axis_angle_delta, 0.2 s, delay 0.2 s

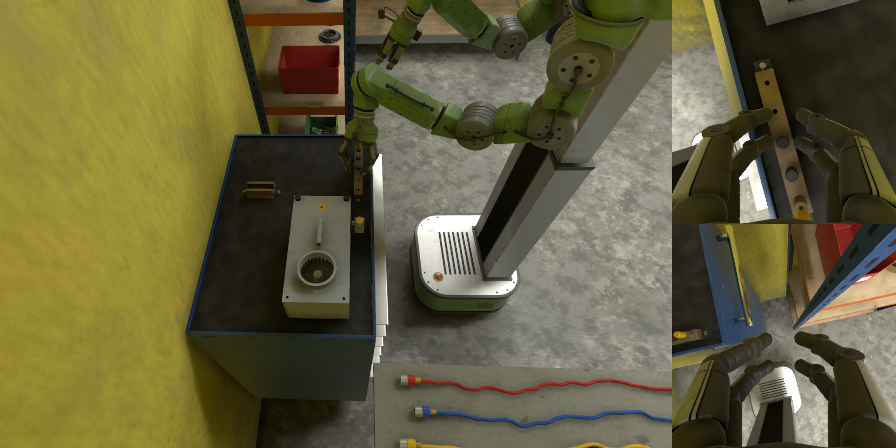R 431 -196 182, 39 -9 -91, -21 -98 1, 24, tips 18 -20 147, 18 20 147, -18 20 146, -18 -20 147. L 523 128 38, 12 40 -91, 95 -31 -1, 25, tips 18 20 146, 18 -20 146, -18 -21 147, -18 20 146. Base. Camera 542 920 926, 4 -55 -83, -100 -2 -3

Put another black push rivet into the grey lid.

right position: 0.0 0.0 0.0; rotation: -0.84 0.53 -0.03 0.1; gripper: 2.3; index: 0.0 0.0 0.0; middle: 0.0 0.0 0.0; ring: 0.0 0.0 0.0
left position: 0.0 0.0 0.0; rotation: -0.04 -0.93 -0.38 0.2; gripper: 1.6; thumb: 0.0 -0.5 0.0; index: 0.0 0.4 0.0; middle: 0.0 0.5 0.0; ring: 0.0 -0.5 0.0
base: 0.0 0.0 0.0
